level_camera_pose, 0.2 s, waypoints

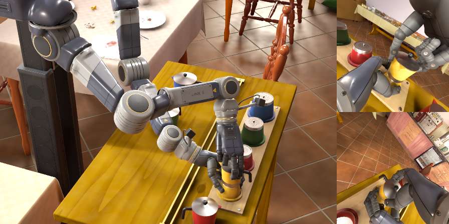R 192 1045 1168, 0 100 1, 11 1 -99, 56, tips 15 11 124, 24 82 125, 6 83 125, -10 43 56, -22 42 51. L 190 1119 1168, 39 48 -79, -90 0 -44, 48, tips 15 -15 124, 24 -75 125, 7 -81 124, -10 -40 63, -21 -39 57. Base. Camera 1159, 0 59 81, 100 0 0
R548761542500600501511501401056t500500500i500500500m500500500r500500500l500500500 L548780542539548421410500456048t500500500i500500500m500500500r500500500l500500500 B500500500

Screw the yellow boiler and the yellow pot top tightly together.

R548761542500600500484500401042t505546486i498476495m500477494r500499500l501500500 L547780542539548421410500456034t500494500i500503500m500503500r500500501l500500501
